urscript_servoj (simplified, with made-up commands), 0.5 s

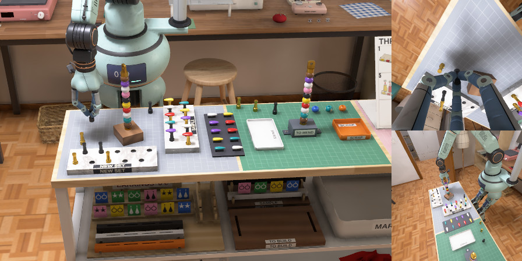R joints 12 30 109 2 34 -113, 446 -101 95, 0 0 -100, -15 99 0, 4, tips 0 -9 146, 8 5 146, -10 6 146. Torso joints 287. Base. Camera 1926 93 965, -84 8 -54, 8 100 1
servoj([0.2128, 0.5203, 1.9046, 0.0415, 0.6000, -1.9658])
rq_move(248)
set_thumb([0.000, -0.009, 0.146])
set_index([0.008, 0.005, 0.146])
set_middle([-0.010, 0.006, 0.146])
set_torso([0.287])
set_base([0.000, 0.000, 0.0000])

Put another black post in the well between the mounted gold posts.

servoj([0.1639, 0.6705, 1.4922, 0.0211, 0.8645, -1.9324])
rq_move(255)
set_thumb([0.000, 0.003, 0.140])
set_index([-0.006, -0.004, 0.136])
set_middle([0.005, -0.003, 0.137])
set_base([0.000, 0.000, 0.0001])
